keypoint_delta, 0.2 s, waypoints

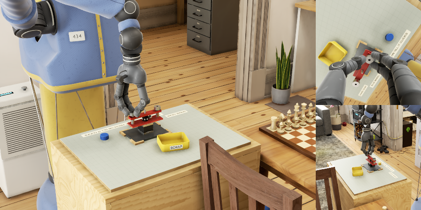R -99 773 1690, -1 100 -1, -82 0 58, 10, tips 0 -17 177, 15 16 177, -15 15 178. Camera 894, -1 41 91, 100 1 0

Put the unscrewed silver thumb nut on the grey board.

R499499502497500516507500488t500511496i500494498m500494498
